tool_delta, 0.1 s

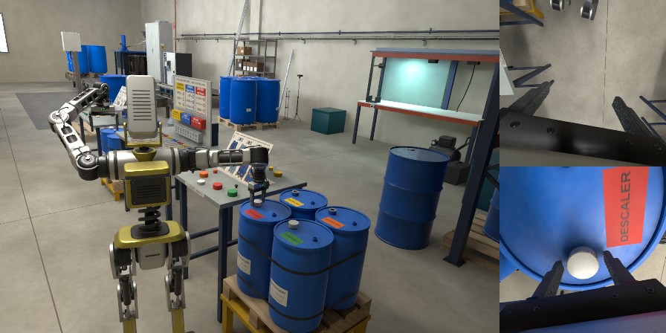R 78 779 1704, 0 100 0, -76 0 -65, 70. L -743 418 1758, 0 100 0, -94 0 -35, 110. Base. Camera 804, 1 32 95, 100 -4 0

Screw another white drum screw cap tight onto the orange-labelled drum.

R500500495500500500500 L500500500 B500500500
